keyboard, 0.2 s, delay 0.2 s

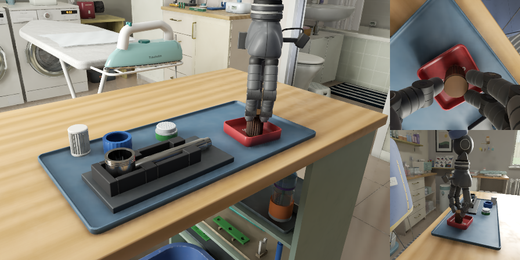R 135 251 657, 0 100 -3, -10 -3 -99, 29, tips 0 -27 176, 15 24 178, -15 24 178. Camera 321, 1 42 91, 100 -2 0

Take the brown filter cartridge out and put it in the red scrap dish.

> a14 r11 s3 q3 z13 thumb 0 -2 0 index 0 4 0 middle 0 4 0
